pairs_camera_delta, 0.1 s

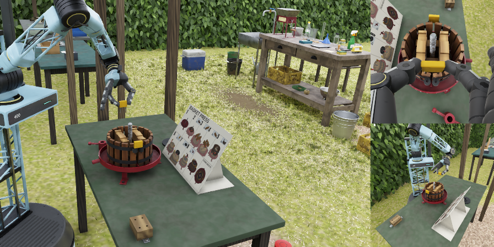R -304 -107 1790, 30 87 -39, -90 13 -41, 33, tips 0 -28 175, 30 98 175, 0 28 178, -30 98 175. Base. Camera 909, 6 -92 -38

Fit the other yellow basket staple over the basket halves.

position x=-3 y=+34 z=+16 rotation rx=+0.8 ry=-0.2 rz=+0.4 grip=-15 thumb thumb_x=+0 thumb_y=+24 thumb_z=-9 index index_x=+0 index_y=+0 index_z=+0 middle middle_x=+0 middle_y=-40 middle_z=-18 ring ring_x=+0 ring_y=+0 ring_z=+0 | base forward=+0 left=+0 turn_left=+0.0
